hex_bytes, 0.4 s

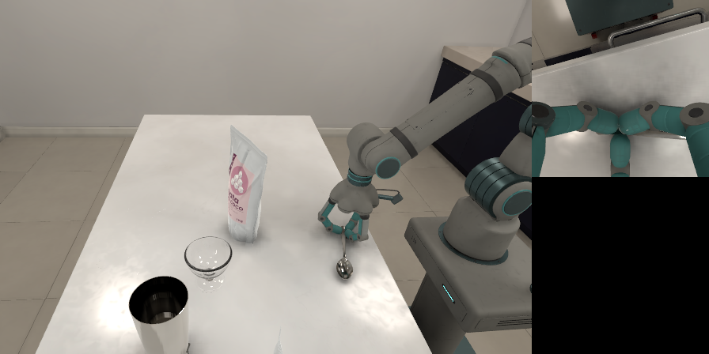R 253 649 712, 0 100 0, -63 0 -78, 9, tips 0 -13 159, 9 3 159, -18 10 160. Camera 647, 3 55 83, 100 -5 0

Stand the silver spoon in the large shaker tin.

80581C5F08147DB7E2FFF800800800800800800800800800
